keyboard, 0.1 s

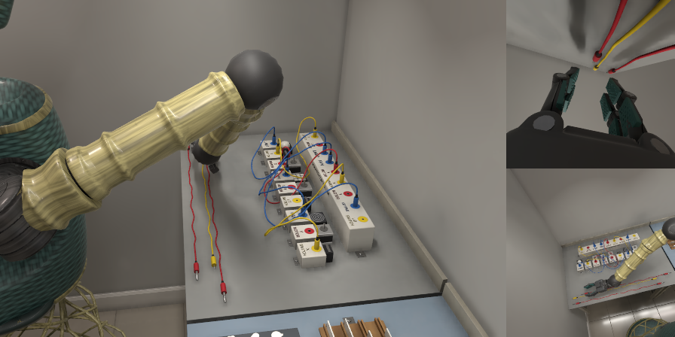R -158 742 1422, -13 39 91, -99 0 -14, 50. Base. Camera 810, 0 51 86, 100 -1 0

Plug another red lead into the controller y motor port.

> f3 w3 x30
